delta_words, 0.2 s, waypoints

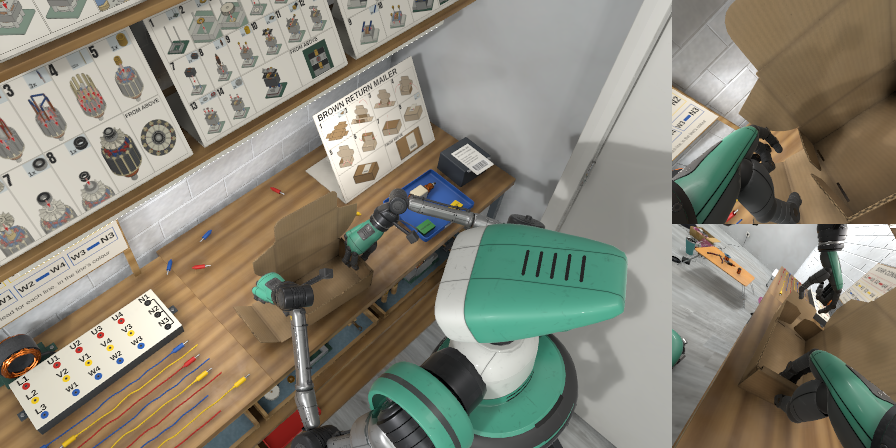R 82 1363 920, -9 100 -1, -85 -8 -52, 3, tips 15 40 124, 24 57 125, 7 59 124, -10 45 57, -22 41 51. L -133 1305 765, -4 100 5, 61 7 -79, 41, tips 15 -8 117, 15 -85 118, 6 -44 74, -10 -40 66, -22 -39 59. Base. Camera 1410, 1 79 61, 100 -1 0

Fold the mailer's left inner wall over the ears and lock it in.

R left 1 down 1 tipaway 2 tipright 3 close 3t506538477i496480491m498483492r500500499l500500500 L away 1 close 1t500500500i499500500m500500500r500500500l500500500 B500500500
